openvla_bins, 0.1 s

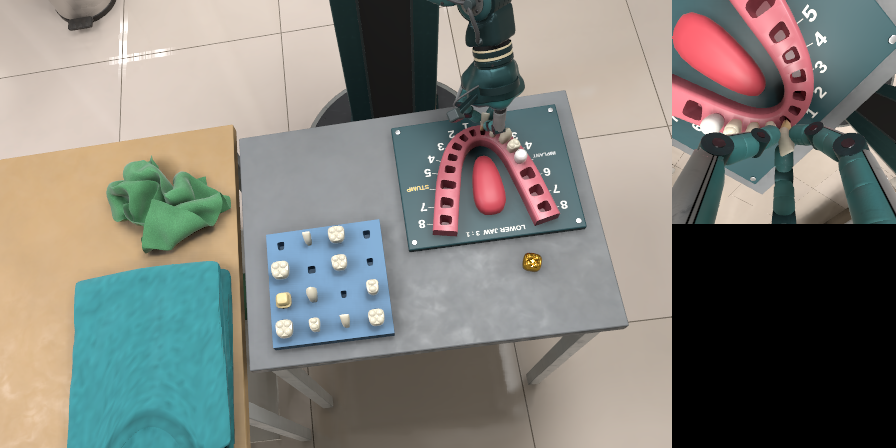R 263 -186 1142, 12 37 92, -26 -88 39, 10, tips 0 -13 152, 13 7 152, -11 6 152. Base. Camera 1110, -12 -36 -92

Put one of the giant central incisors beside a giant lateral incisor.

128 128 128 128 128 128 0 128 128 128 128 128 128 128 128 128 128 128 128
